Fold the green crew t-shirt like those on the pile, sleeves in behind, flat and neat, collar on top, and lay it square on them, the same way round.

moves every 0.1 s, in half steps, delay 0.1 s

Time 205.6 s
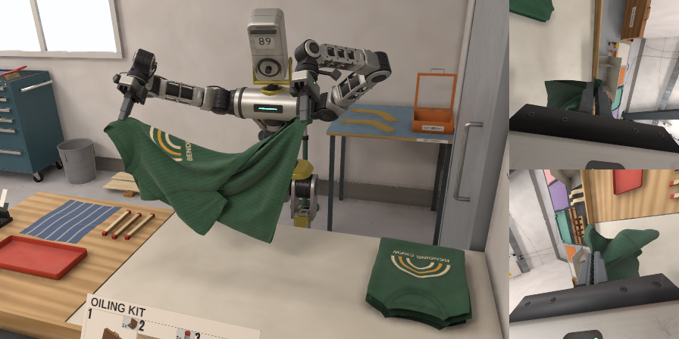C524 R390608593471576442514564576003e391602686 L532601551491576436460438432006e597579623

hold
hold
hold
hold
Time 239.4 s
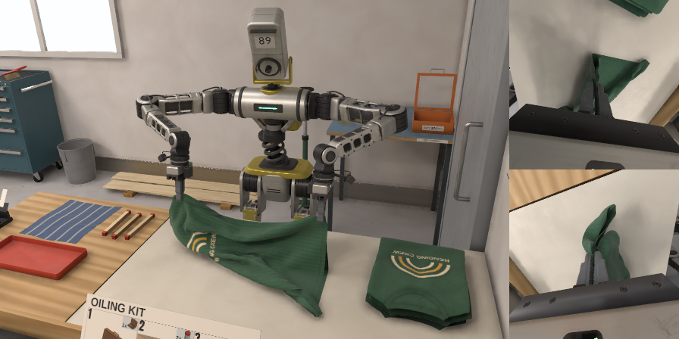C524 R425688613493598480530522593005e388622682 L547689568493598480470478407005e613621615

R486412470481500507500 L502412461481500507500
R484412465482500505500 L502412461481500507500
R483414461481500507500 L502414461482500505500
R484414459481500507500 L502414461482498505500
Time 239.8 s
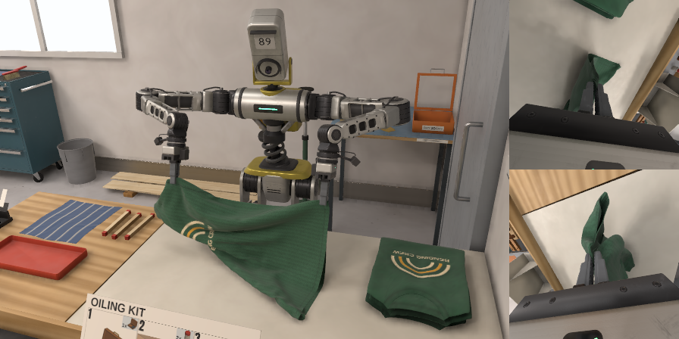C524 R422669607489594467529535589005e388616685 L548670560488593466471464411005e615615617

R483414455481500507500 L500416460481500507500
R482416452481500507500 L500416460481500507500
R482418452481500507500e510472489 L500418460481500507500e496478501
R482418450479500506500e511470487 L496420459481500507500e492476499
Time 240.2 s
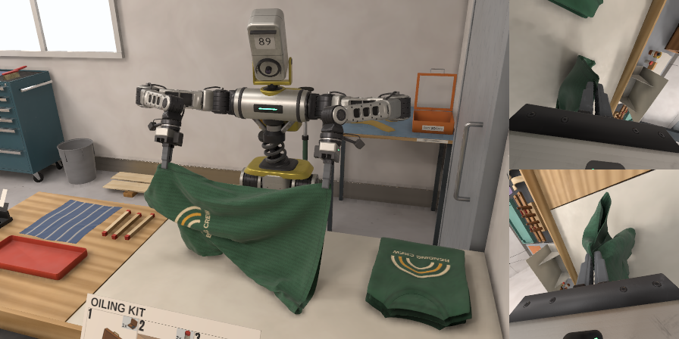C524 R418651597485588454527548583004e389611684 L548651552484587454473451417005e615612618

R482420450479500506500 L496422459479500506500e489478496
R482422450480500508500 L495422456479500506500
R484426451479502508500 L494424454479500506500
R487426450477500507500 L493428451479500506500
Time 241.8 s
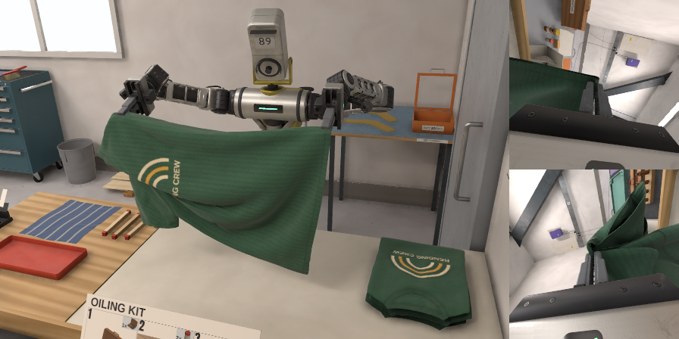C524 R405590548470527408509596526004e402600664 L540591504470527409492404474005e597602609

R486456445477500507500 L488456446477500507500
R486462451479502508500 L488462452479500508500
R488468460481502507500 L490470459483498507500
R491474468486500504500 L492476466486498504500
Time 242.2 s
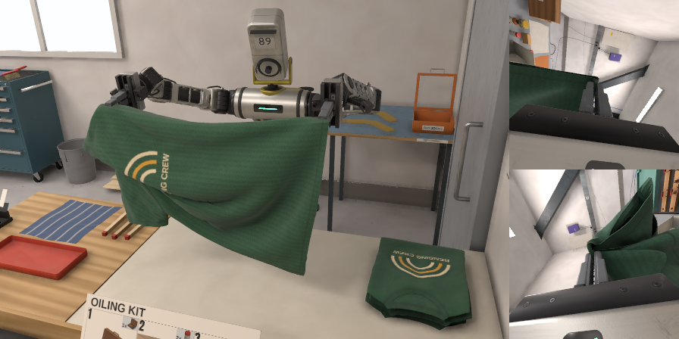C524 R401581536469510405503600509004e410600656 L537581492468509406497400491005e585602604

R495482477491500503500 L495480477489500503500
R497488484493500502500 L497486484493500502500
R496494492 L499494491
R499498497497500501500 L499498496497500501500
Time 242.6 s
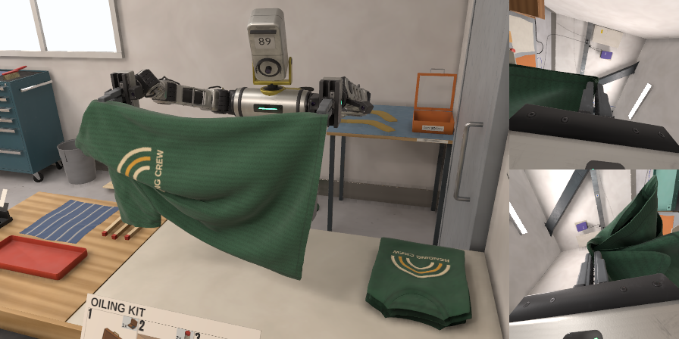C524 R400577531469502405501600501004e415600651 L535577487469501405500400499005e577602602

hold
R499498502
hold
hold
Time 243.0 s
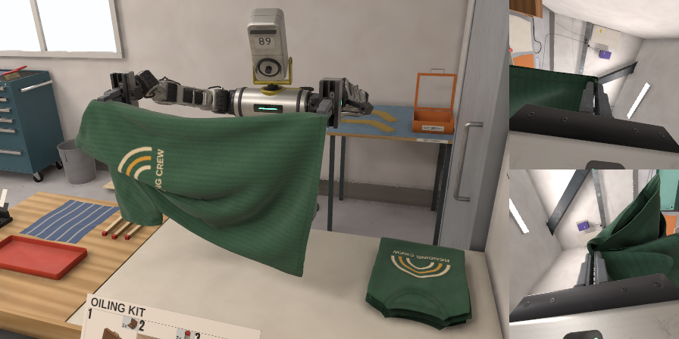C524 R400577530469501405500600500004e415601651 L535577486468500405500400500005e576602602

hold
R497498501
hold
hold
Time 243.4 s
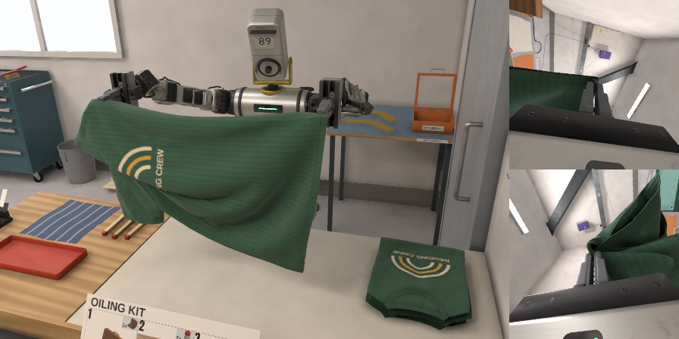C524 R400576530469501405500600501004e415600651 L535577486468500405500400500005e576602602

R500498500
hold
hold
hold
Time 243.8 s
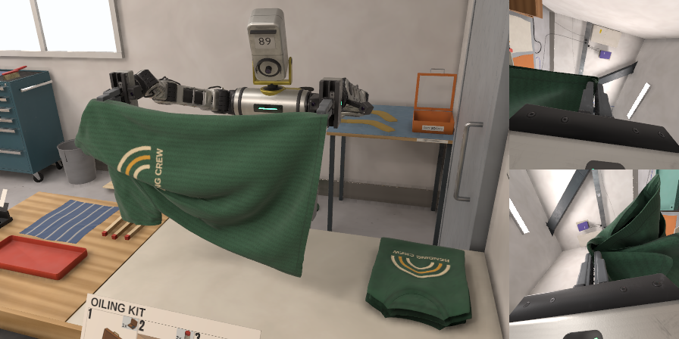C524 R400576531469501405500600501004e415600651 L535577486468500405500400500005e576602602

R501506504501500498500 L500506506503500499500
R503516511503500499500 L503516511505500497500
R505528518507500498500 L507526517507498498500
R507538523509500497500 L507538523509498497500
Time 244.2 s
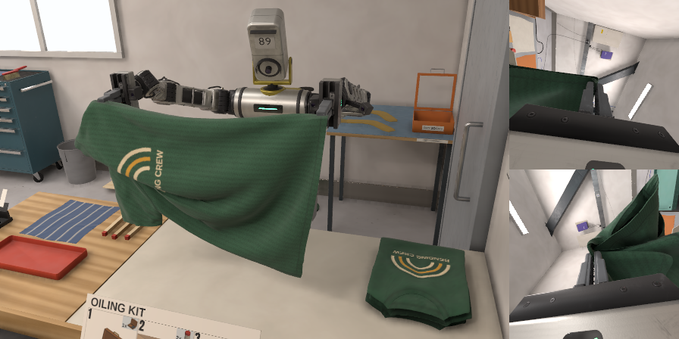C524 R400578532469502405501600501004e413601652 L535578487468502405500400498005e578602602

R510548528514500496500 L509548532512500495500
R510556535516500495500 L511556537514500494500e558506516
R512562542516500495500 L512562542516500495500
R513566544516500495500 L511564545519500493500
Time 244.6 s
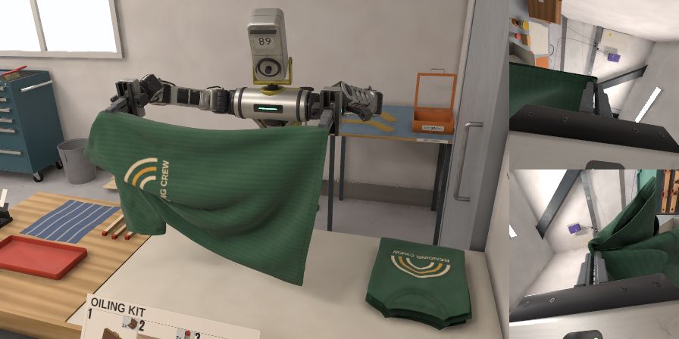C524 R402588538469512406504599511004e406603657 L537588494469511405497401489005e589604605

R512566546519500493500 L512566548519500493500
R512566546519500493500e474504534 L512564548519500493500
R514564549519500493500 L514564549519500493500
R514562549519500493500 L514562549519500493500
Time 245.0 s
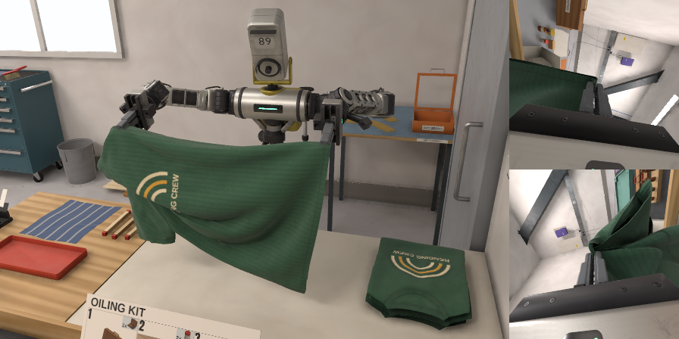C524 R404602547470525408508597524004e400605665 L540602504471525408492403476005e600607608

R514562549519500493500 L513562550519500493500e537506522
R514560549519500493500 L513562550519500493500
R514558553519500493500 L514558553519500493500
R514558553519500493500 L514558553521500494500
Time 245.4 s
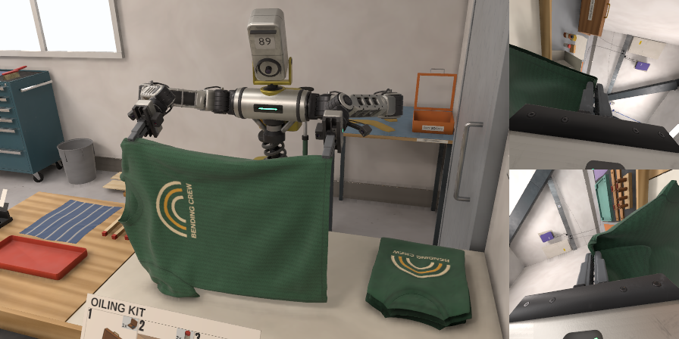C524 R407615558471538412512592536004e395608671 L543615514472538412488408464005e608609613

R513558552519500493500 L513558552519500493500
R514558553519500493500 L513558552519500493500
R514558555518500495500 L514558555519500493500
R516556555518500495500 L516556555518500495500
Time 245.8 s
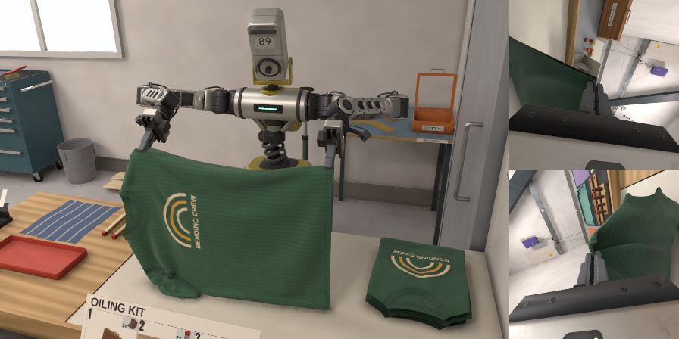C524 R410628570473551418516586548004e392610678 L546628526474552418484414451005e614612617

R516554555519500493500 L515556557518500495500
R515554557519500493500e491502527 L515554557519500493500e522504522
R515554559519500493500 L515552557519500493500
R515552559519500493500 L515552557519500493500
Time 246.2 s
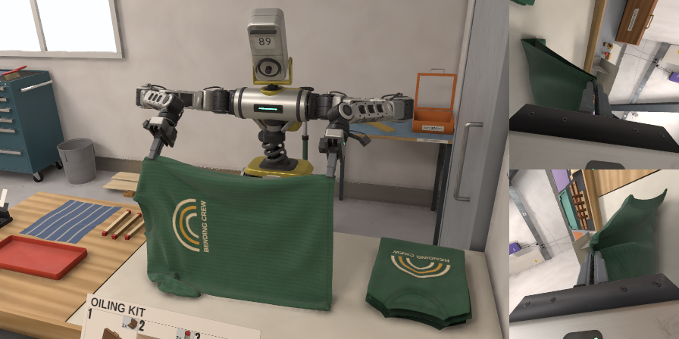C524 R414640582476562426520578559004e389612684 L549640538477563426481422440005e619614622

R516552560521500494500 L516554560519500493500
R516552560521500494500 L516552560519500493500
R517548558519500493500 L515546557518500495500
R514544555516500495500 L514542553516500495500
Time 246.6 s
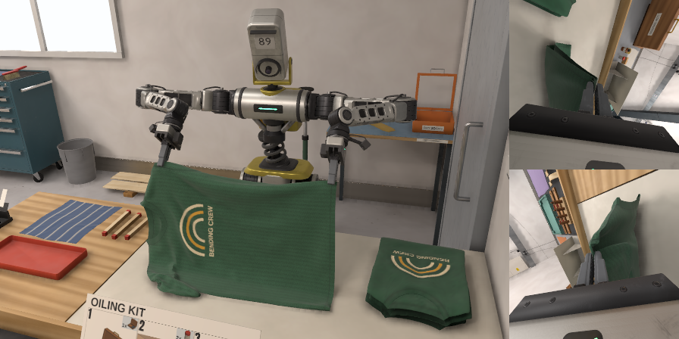C524 R417651595479573435523568570004e387615689 L552651551480573435477432430005e623617626

R512536546514500496500 L512536546514500496500
R511528539512500495500 L511530539512500495500
R508520528509500497500 L508520528509500497500
R505514518 L505514518
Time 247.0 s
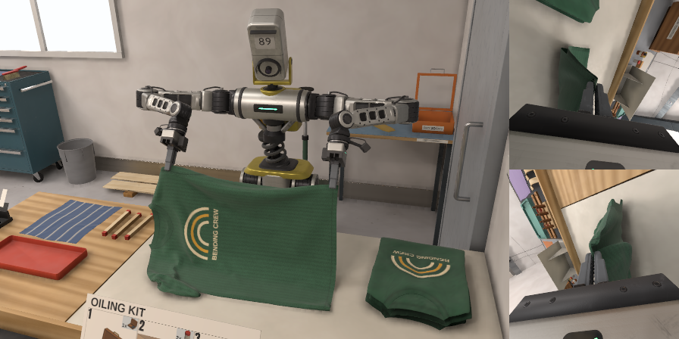C524 R420659605481580443525560576004e386617693 L555659561482580443475440424005e626619630

R501508509503500499500 L503508509503500499500
hold
hold
R500498500
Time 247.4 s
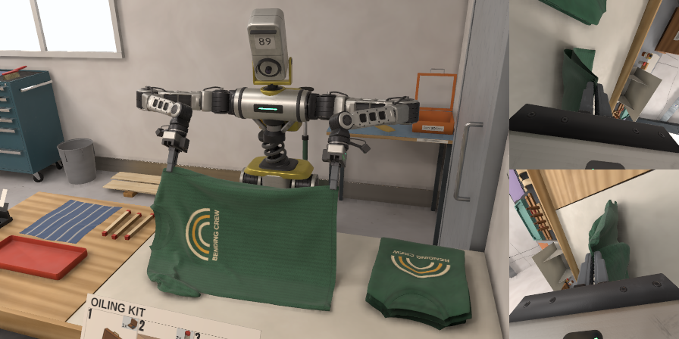C524 R420661607482582445525558578004e386617695 L556661564483582445475443422005e627620631

hold
hold
R500500500
hold
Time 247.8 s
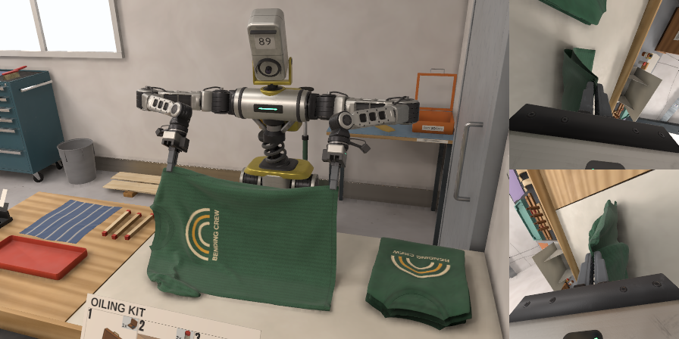C524 R420660607482582445526558578004e386617695 L556661564483582445475443422005e627620630

R502500501
hold
R500500500
hold
hold
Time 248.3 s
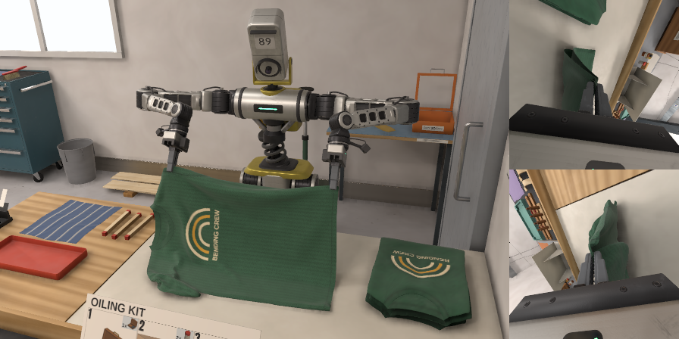C524 R421660607482582445525558578004e386617694 L556661564483582445475443422005e627620630

R500500500
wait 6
R502506507504500499500 L502506507503500499500
R504514514507500498500 L504514514506500500500
R507526525509500497500 L507524525509500499500
R508534534512500495500 L510534535512500495500
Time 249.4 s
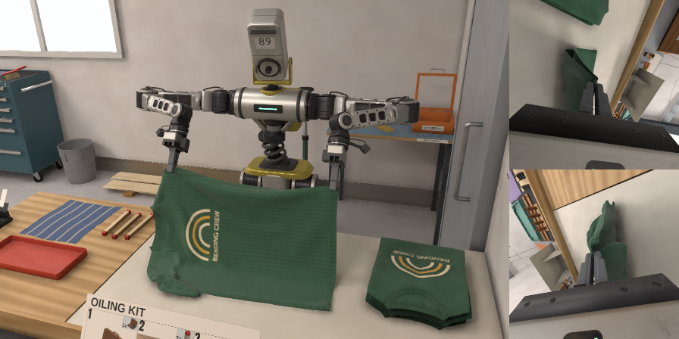C524 R421662609483583447526556579004e386618694 L556662565483583447475444421005e627620631

R511542545516500495500 L511542544516500495500
R513550550519500493500 L514548549518500495500
R514552555519500493500e500506515 L514552553519500493500
R514552555519500493500 L514554555519500493500
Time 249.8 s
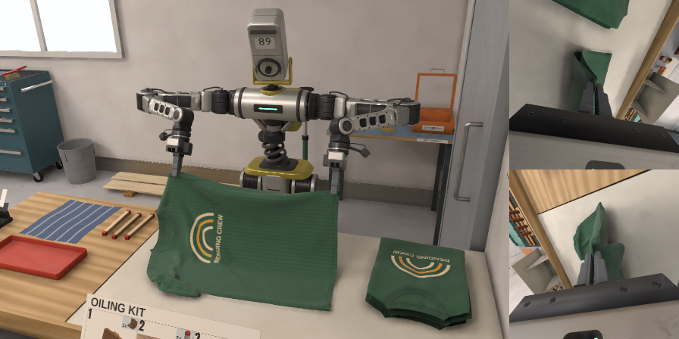C524 R423671618486589456528546584004e385620697 L558671574486589456473454415005e629622633

R514552555521500494500 L514552555519500493500
R514554555521500494500 L516552554521500494500
R514552555521500494500 L514552553521502494500
R514550555519500493500 L514552555521500494500
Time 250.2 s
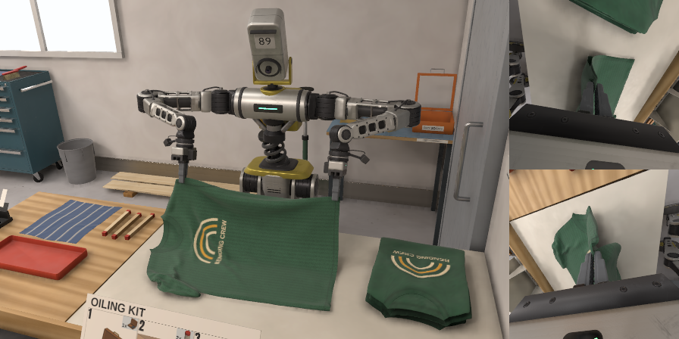C524 R426682629490595470529532590004e385622700 L561682586490595470471468410005e630624636

R514550555520500492500 L514552555519500493500
R514552555521500492500 L516550555519500493500
R514552555521500494500 L516550555521500494500
R516550555521500494500 L516552555523500493500
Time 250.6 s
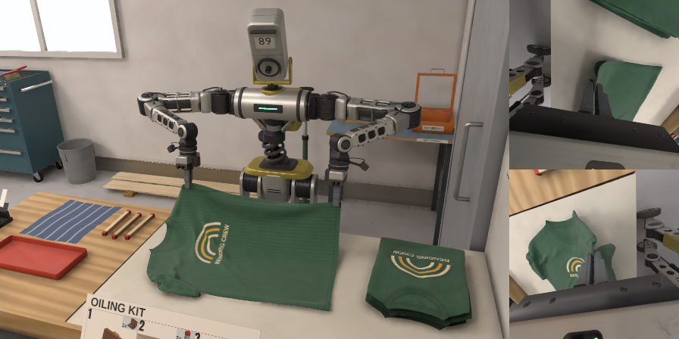C524 R429693641495599484531517594004e385625703 L564693597494598483470482406005e631626637

R516550555521500492500 L514550555523500493500
R514550555523500493500 L514550555521500492500e495502488
R514550555523500493500 L514550553521500494500e495500488
R514548555523500493500e501510490 L514548553521500494500
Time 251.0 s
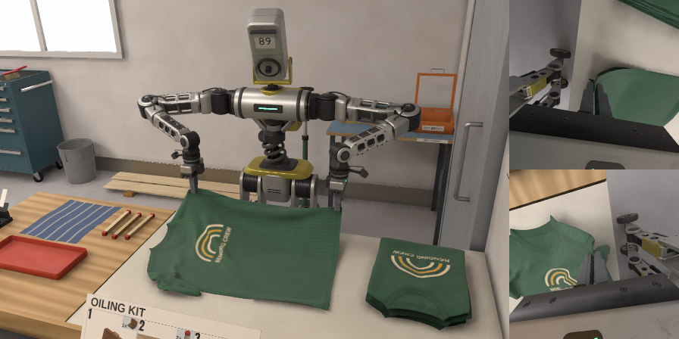C524 R432704653500600500531500595004e385628703 L568704609500600500469500405005e631627637

R514548553521500492500e501510490 L514548555521500492500
R515546551521500492500e499510491 L514546553521500492500
R512540548519500493500e501510490 L512540546519500493500
R511534539516500495500e501512492 L511534539516500495500e494516492
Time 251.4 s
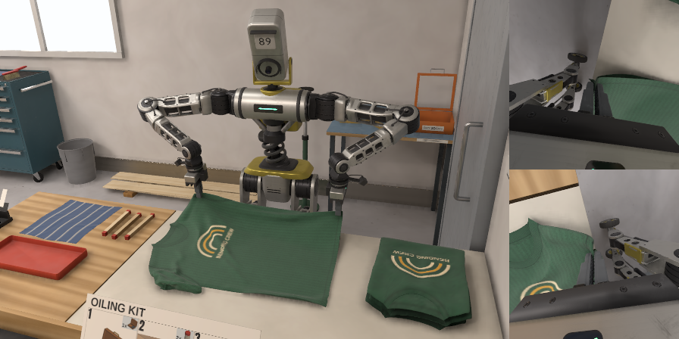C524 R435715665505599516531483594004e385631701 L571715621505599516470516406005e629628633

R508524528511498497500e501510490 L508526528511500497500
R505516518507500498500 L507516519507500498500
R501508509 L502506507
R501502504503500499500 L501502503
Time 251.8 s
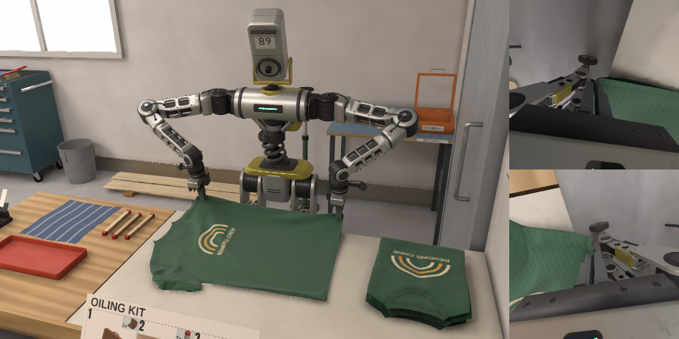C524 R437720671508597525530474592004e385633699 L572720627507597524470525408005e628631632

R500500500
L500500500
hold
hold
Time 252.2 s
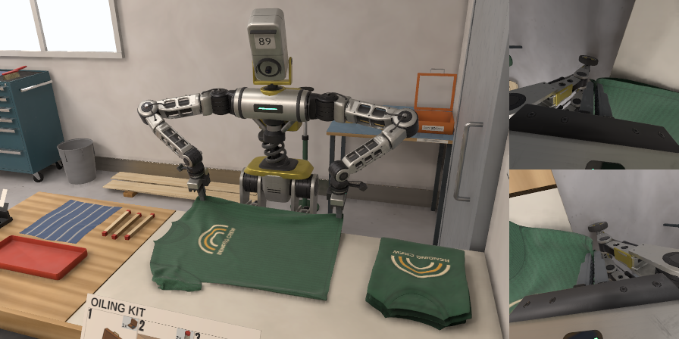C524 R437721671508596525530473592004e385633699 L572721628507597525470526408005e628631632

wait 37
R497502489496500501500 L497504489497500501500
R495506477491500503500 L493506477493500502500
R491508468488500505500 L490508467491500503500
R489510461488500505500 L489510463488500505500
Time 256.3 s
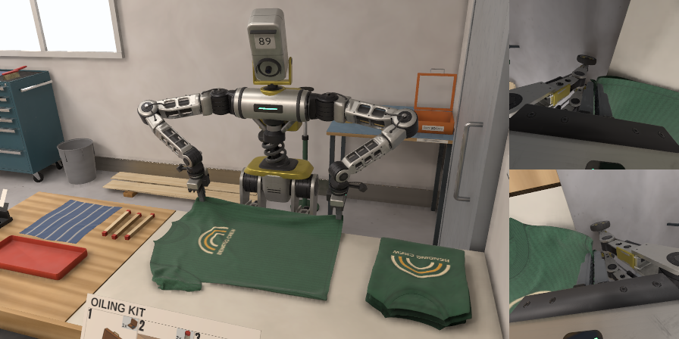C524 R437721669507597522530477593004e385633699 L572721625507597522470523407005e628631631

R488510458486500504500 L490510459486500504500
R489510461486500504500 L490510459486500504500
R490508465488500505500 L490508465489500503500
R493506470491500503526 L492506472491500503525
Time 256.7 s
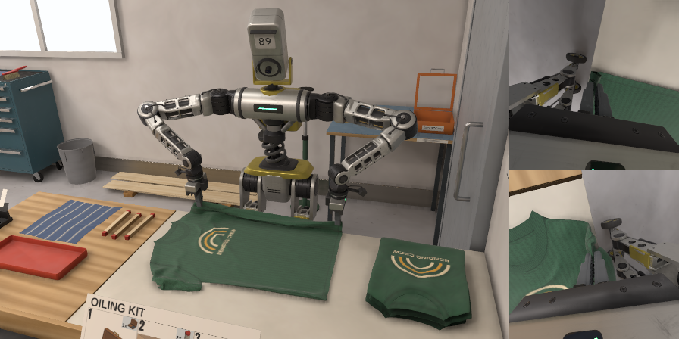C524 R434723661504599513530487594004e386634696 L569723617504599513470514406005e626632629

R497500478493500502500 L494500479
R496494486497500501520 L497494484497500501534
R496488492 L499488491
R497484497498500499500 L499484496
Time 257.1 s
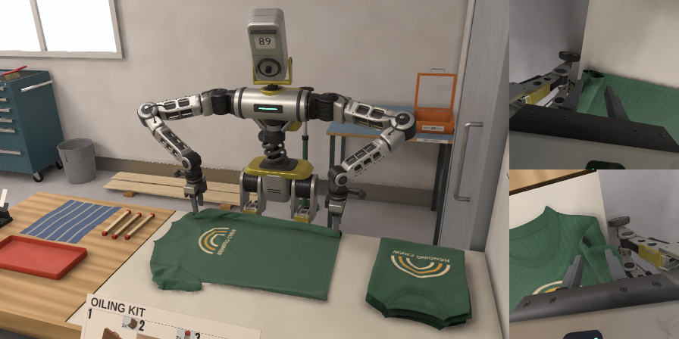C524 R433724656502600508531492595041e386634695 L568724612502600509469509405040e625632628

R498474499 L500474500498500499500
R498466499 L500466500
R499460497497500501500 L500462500497500501500
R495460496497500501503 L499460497497500501503
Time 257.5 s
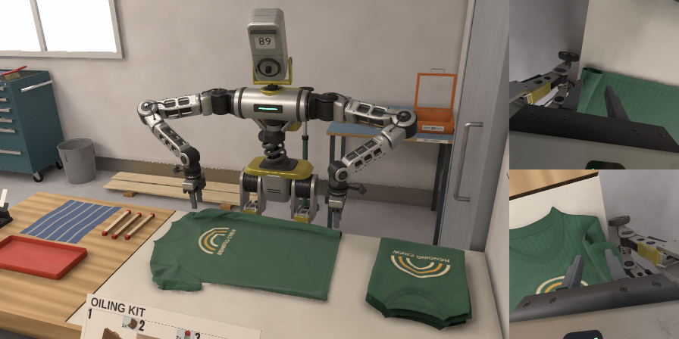C524 R433718655503600507531493595041e385632697 L568718612503600508469508405040e627631630

R492466498497500501500 L499464497496500501500
R492472493497500501500 L498472493
R485478481497500501500 L494478479497500501500
R476480463496498501500 L488482465497500501500
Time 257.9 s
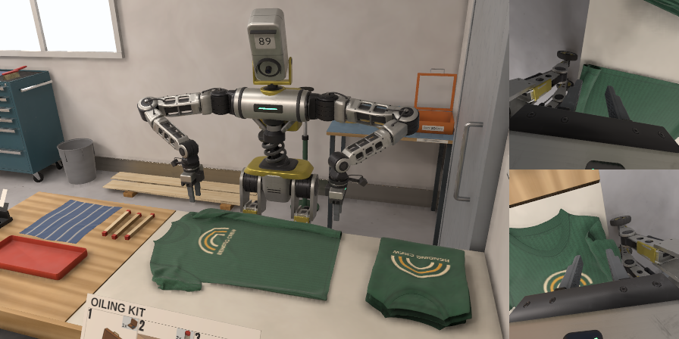C524 R431711654502600505531495595044e385630701 L568711611502600505469506405043e629629633

R469484446e500486479 L482484450497498501500e479490468
R463488433497498501503 L478486436496498501504
R459490424497500503500 L475488427
R460490422496500501503 L474492424497498501500
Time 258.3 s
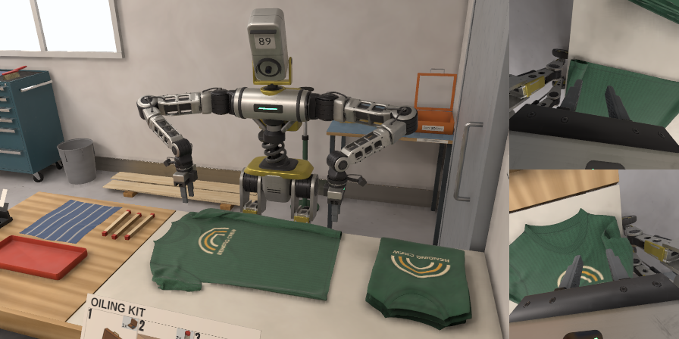C524 R425707644501600502530497596045e385627697 L564707600501600503470503405048e625627628

R461494425496498501500 L473494426497498501500
R462498429 L476498431496500501500
R465504432 L477504436
R468510435 L477510440499498502503
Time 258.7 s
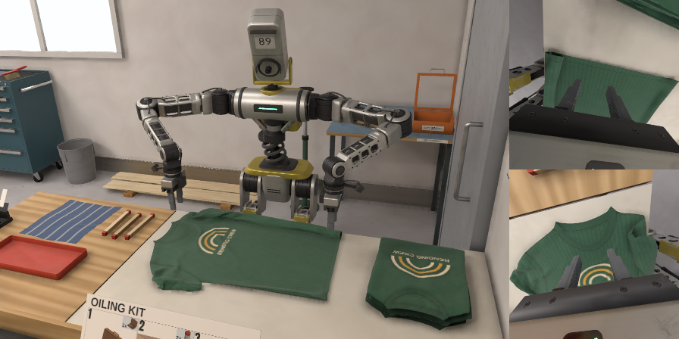C524 R417706627500600500529500596048e386627689 L559706585500600501471501404047e618627619

R470518438497498501500e515502452 L477518442e457502463
R470522438497498501503 L477524442
R470528438 L477528440498498499500
R472534438 L479532443
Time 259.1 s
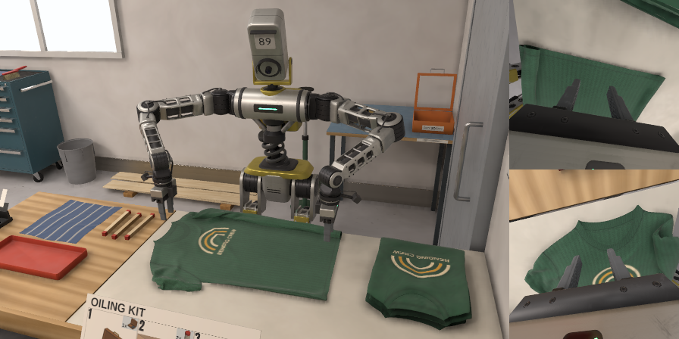C524 R410709614500600500528500596051e390628678 L554709572500600501472501404050e608628611

R475534446500498500500 L480532452
R481528456 L484530459
R485522468 L488522471
R490516478 L492516480
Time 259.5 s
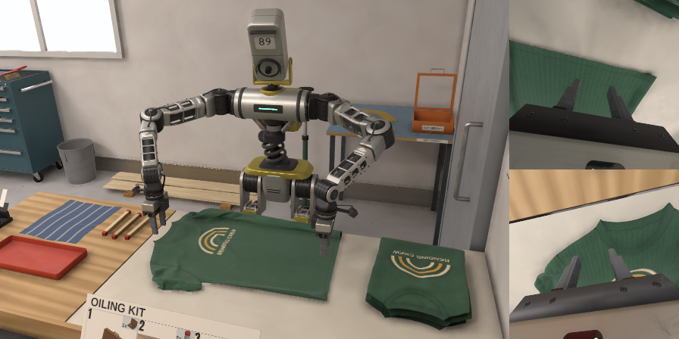C524 R405716602500600500527500596051e395633668 L550716561500600501472501404050e599632606

R495508488
L499502497
hold
hold
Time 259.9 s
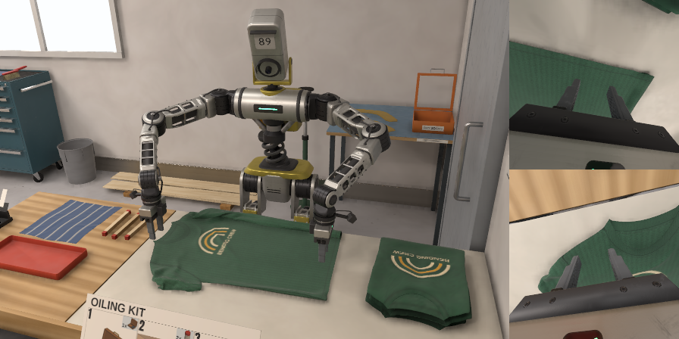C524 R403718599500600500527500596051e397635665 L549718559500600501472501404050e596634604

R501506498 L504508495
R504514495 L507516492
R507524492 L507524490
R507530492 L508528488
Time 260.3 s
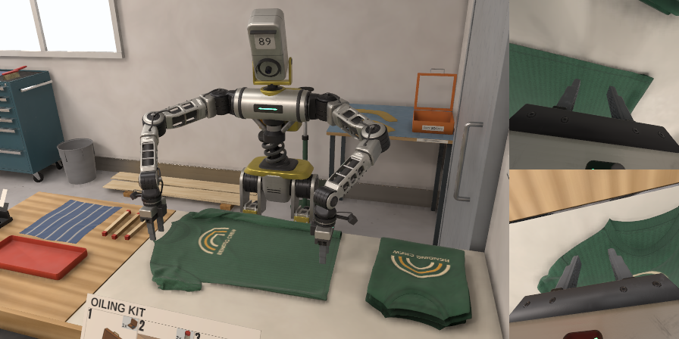C524 R404720599500600500527500596051e397635664 L549720558500600501473500404050e595635604

R506532494 L507530490498498499500
R504530495 L507530492
R501530496499500502500 L504530495
R501530498 L501530498
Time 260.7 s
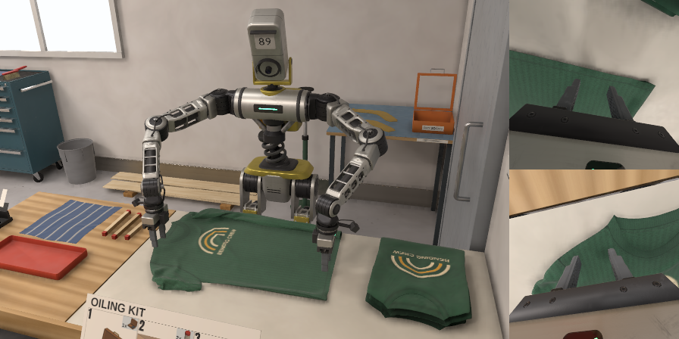C524 R405726597500600500527500596051e400639662 L551726556500600500473500404050e593638604

R500530500 L501530498
R500528500 L500528500
R501522498 L500522500
R500516500 L500516500
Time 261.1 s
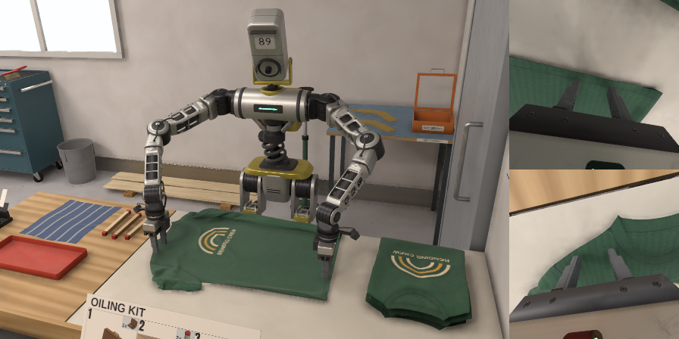C524 R405732597500600500527501596051e402643660 L551732555500600500473500404050e591642604

R500508500 L500508500
R500502500500500500497 L500502500
R500500500500500500496
hold
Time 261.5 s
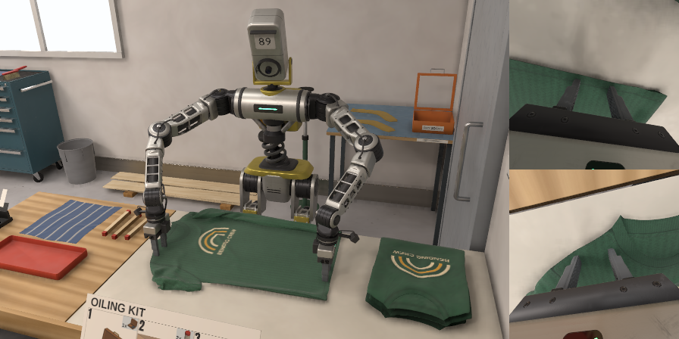C524 R405735597500600500527501596048e403644660 L551735555500600500473500404050e590643604

R500500500500500500503
R500500500
hold
hold
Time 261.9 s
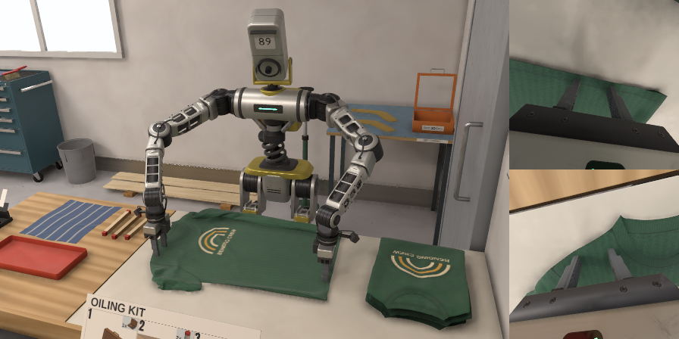C524 R405735597500600500527500596050e403644660 L551735555500600500473500404050e590643604

hold
hold
hold
R500502500
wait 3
L500502500
R500504500 L500504500
R500506500500500500493 L500504500500500500493
R500508500 L500504500
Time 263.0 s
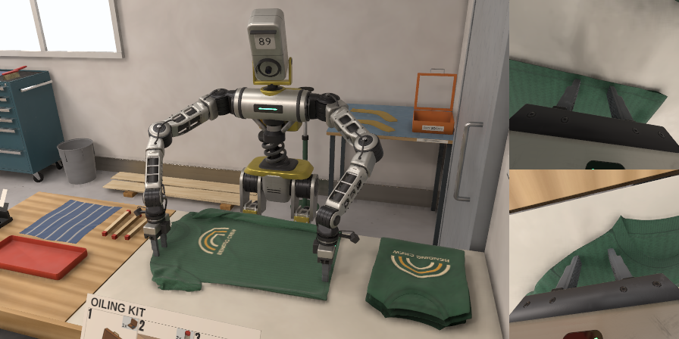C524 R405735597500600500527501596049e403644660 L551735555500600500473500404050e590643604

R500510500 L500506500
hold
L500506500
L500508500
hold
R500508500
hold
hold
R500510500
hold
hold
R500508500
hold
hold
R500510500
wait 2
R500508500
hold
R500510500
hold
